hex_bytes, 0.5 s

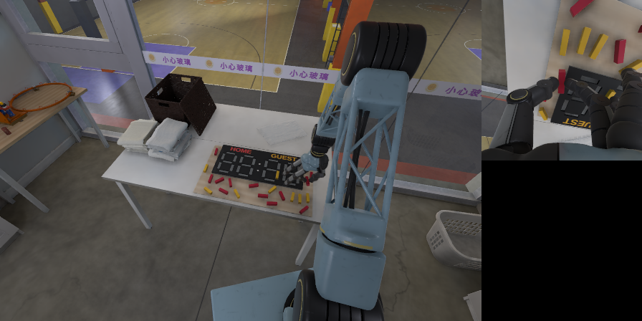R 327 850 676, 0 100 1, -100 0 1, 9, tips 0 -17 176, 30 111 167, 0 15 178, -30 111 167. Camera 929, 0 73 68, 100 0 0

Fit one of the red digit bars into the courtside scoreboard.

527BC07D67F87FB386FFF800800800800800800800800800800800800
